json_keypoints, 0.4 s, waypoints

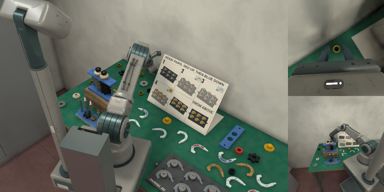R 786 8 878, 31 -39 -87, -80 -61 -1, 41. Base. Camera -633 -353 1971, 72 23 -66, 30 -95 -1
{"arm": {"points": [748.8, 55.1, 981.8, 810.0, 26.6, 878.0, 761.1, -10.6, 877.5]}, "base": [0.0, 0.0, 0.000]}

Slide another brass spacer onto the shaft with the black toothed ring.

{"arm": {"points": [747.8, 54.3, 942.6, 809.0, 25.7, 838.8, 760.2, -11.5, 838.4]}}
